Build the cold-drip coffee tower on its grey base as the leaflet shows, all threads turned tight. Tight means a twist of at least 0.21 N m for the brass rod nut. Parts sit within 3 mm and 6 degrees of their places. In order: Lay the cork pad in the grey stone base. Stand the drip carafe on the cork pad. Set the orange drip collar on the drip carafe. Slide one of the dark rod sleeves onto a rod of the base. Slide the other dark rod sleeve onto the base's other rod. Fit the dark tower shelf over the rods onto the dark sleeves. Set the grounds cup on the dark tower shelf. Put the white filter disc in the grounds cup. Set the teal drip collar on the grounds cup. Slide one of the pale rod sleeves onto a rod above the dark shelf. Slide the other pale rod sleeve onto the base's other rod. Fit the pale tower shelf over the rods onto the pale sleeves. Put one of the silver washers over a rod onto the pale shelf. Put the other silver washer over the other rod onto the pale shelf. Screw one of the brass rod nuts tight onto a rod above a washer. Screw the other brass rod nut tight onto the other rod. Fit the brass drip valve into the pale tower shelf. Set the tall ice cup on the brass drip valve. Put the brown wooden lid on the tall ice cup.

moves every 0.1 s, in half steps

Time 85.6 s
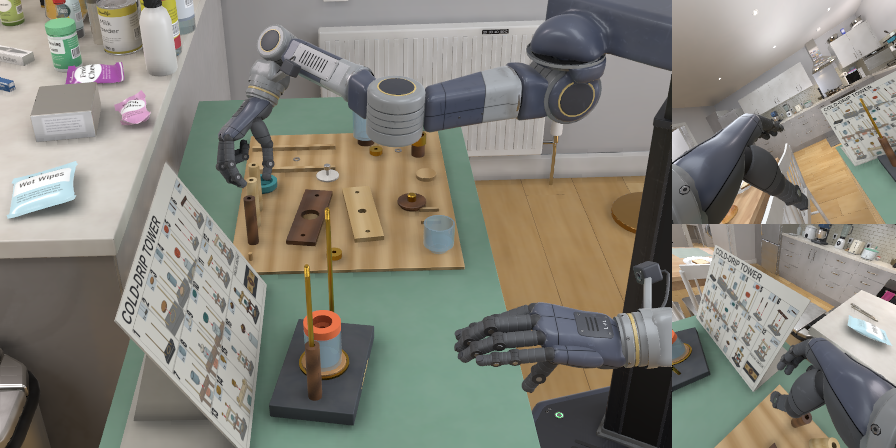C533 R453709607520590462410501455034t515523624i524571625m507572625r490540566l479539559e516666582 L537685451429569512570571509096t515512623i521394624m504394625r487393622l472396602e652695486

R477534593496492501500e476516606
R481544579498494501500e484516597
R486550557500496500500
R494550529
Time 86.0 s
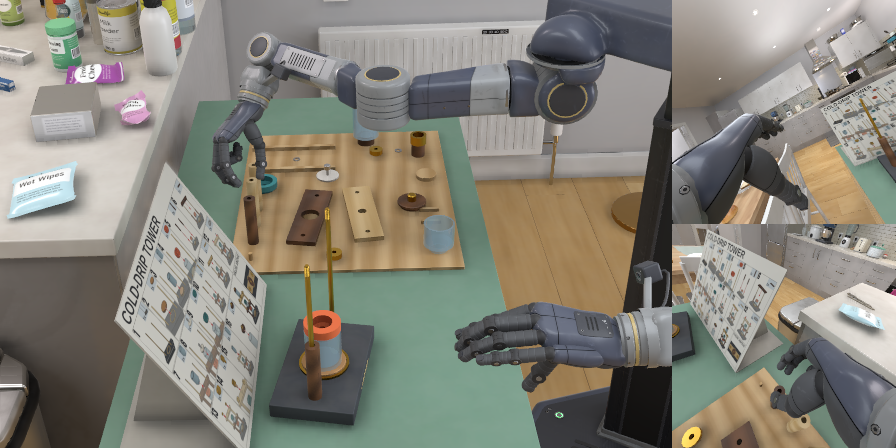C533 R449719622522590462413501451034t514523624i524571625m507572625r490540566l479539559e512671603 L537685451429569512570571508096t515512623i521394624m504394625r487393622l472396602e652695486

R499534511
R503514503
hold
hold
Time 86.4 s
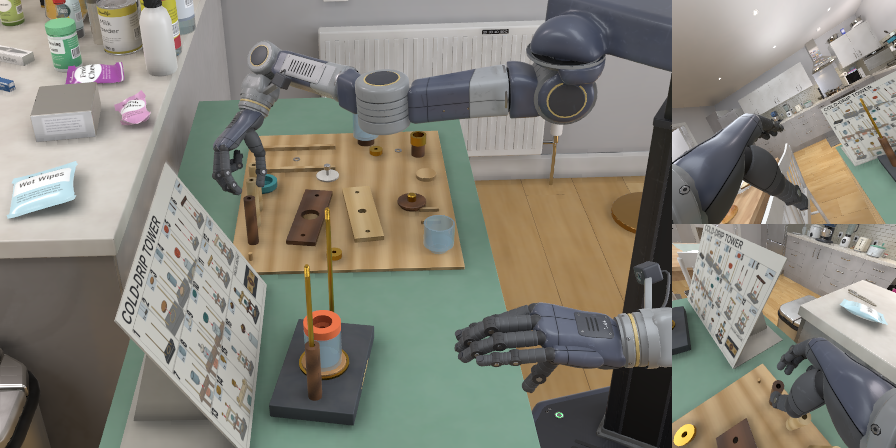C533 R449722623522590462413501451034t515523624i524571625m507572625r490540566l479539559e513673605 L537685451429569512570571509096t515512623i521394624m504394625r487393622l472396602e652695486

hold
hold
R502508499
R502518499
R502526499
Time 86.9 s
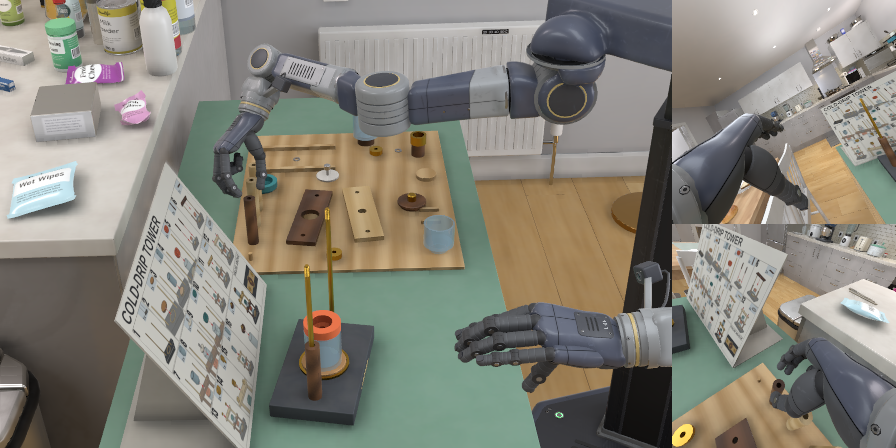C533 R449724623522590462413501452034t515523624i524571625m507572625r490540566l479539559e513674605 L537685451429569512570571509096t515512623i521394624m504394625r487393622l472396602e652695486

R500530500
R502528499
R504520501
R503508501
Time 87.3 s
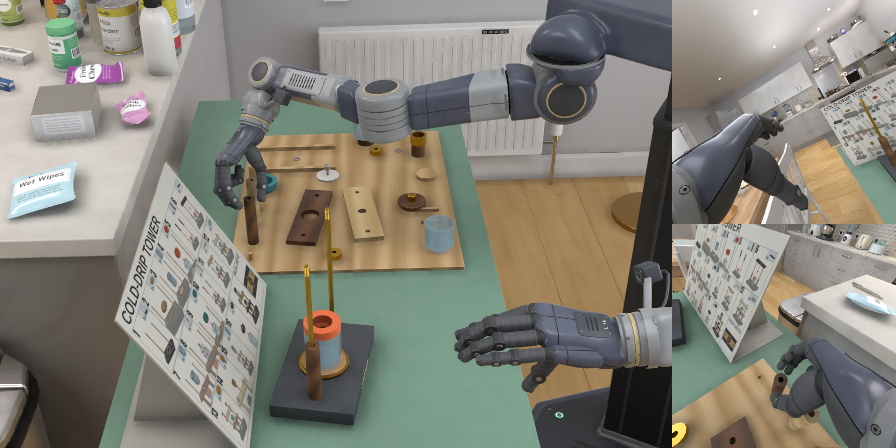C533 R448731622522590462413501451034t515523624i524571625m507572625r490540566l479539559e513678605 L537685451429569512570571509096t515512623i521394624m504394625r487393622l472396602e652695486

hold
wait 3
Rt500505500i500496500m500495500
R504498501
Ri500496500m500495500
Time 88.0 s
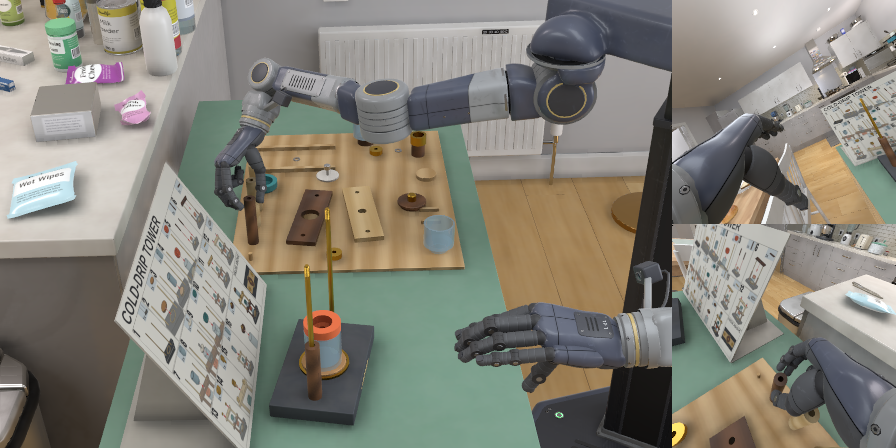C533 R448731623522590462413501452027t515526624i524568625m507568625r490540566l479539559e513678605 L537685451429569512570571509096t515512623i521394624m504394625r487393622l472396602e652695486

Rt500504500i500496500m500495500
Rt500504500i500496500m500495500
Rt500504500i500496500m500495500
Rt500504500i500496500m500495500
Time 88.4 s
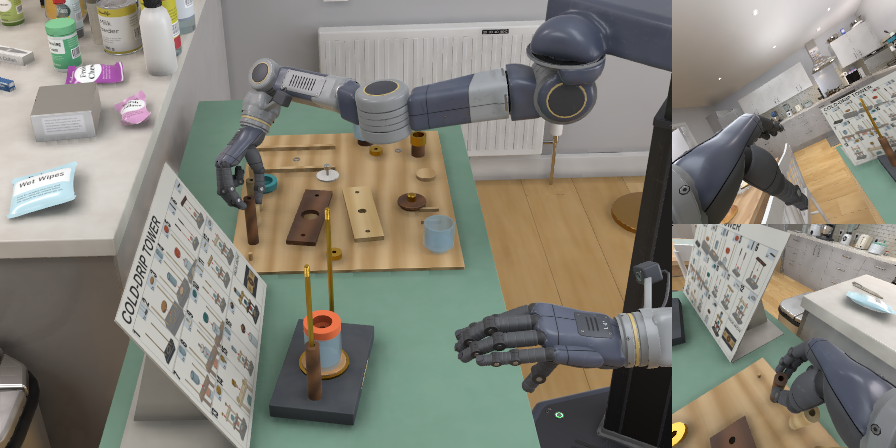C533 R449731623522590462413501452018t515530624i524563625m507563625r490540566l479539559e513678605 L537685451429569512570571509096t515512623i521394624m504394625r487393622l472396602e652695486

Rt500499500i500496500m499500500
Ri500495500
Rt500504499i499499500m500498499
Rt501510498i499499499m500495499r500500498l500500499
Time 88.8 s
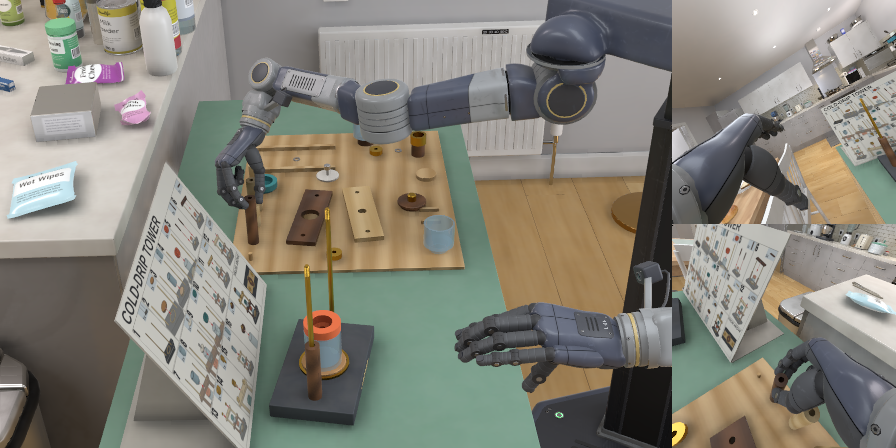C533 R449731623522590462413501452017t515529625i524560626m506562625r490540566l479539559e513678605 L537685451429569512570571509096t515512623i521394624m504394625r487393622l472396602e652695486

Rr500500497l500500497
Rt501509498i500497499m500495498l501500497
R503494501r500500497
R503488501m500494498r500500497l501501498
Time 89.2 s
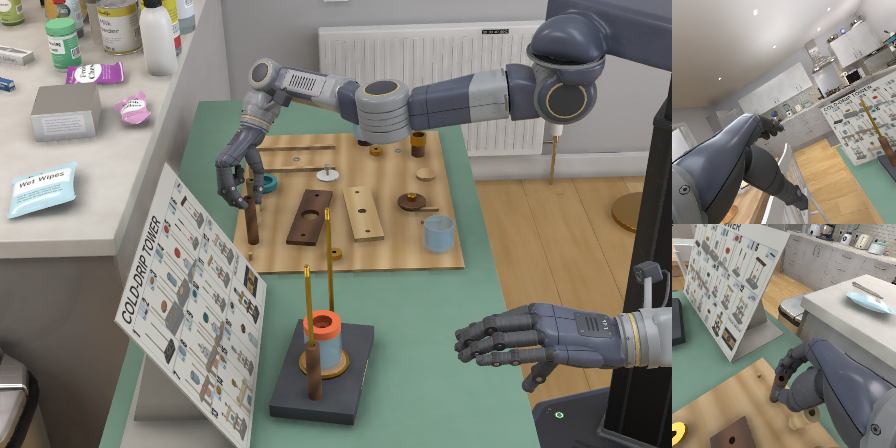C533 R448731623522590462413501452015t515531624i524561625m506562626r490540563l479539556e513678605 L537685451429569512570571509096t515512623i521394624m504394625r487393622l472396602e652695486

R504480501t500509498i499497499l500500498
R504470499r500500497l500500498
R502460499l500500498
R503458501t501510497r500500497l500501498e498474501
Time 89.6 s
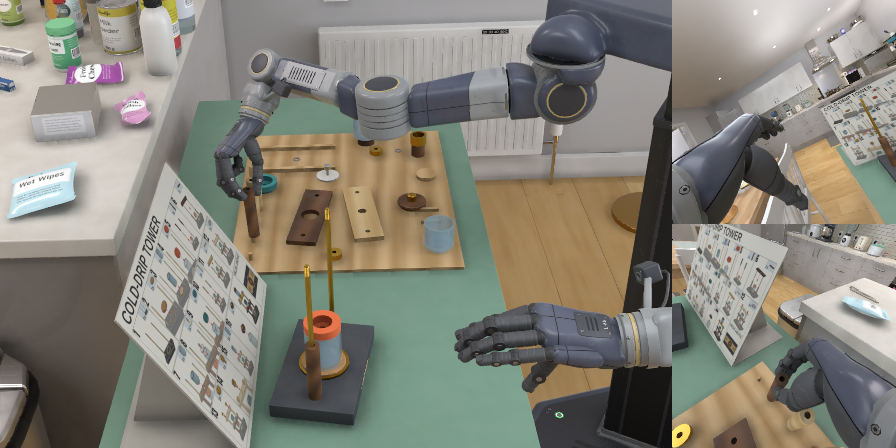C533 R448725622522590462413501452015t515532625i524561625m507562626r491540560l479539554e513675605 L537685451429569512570571509096t515512623i521394624m504394625r487393622l472396602e652695486

R503460501l500501498
R504470499t500509497r499501498
R504486501m499494497l500501499
R503496501
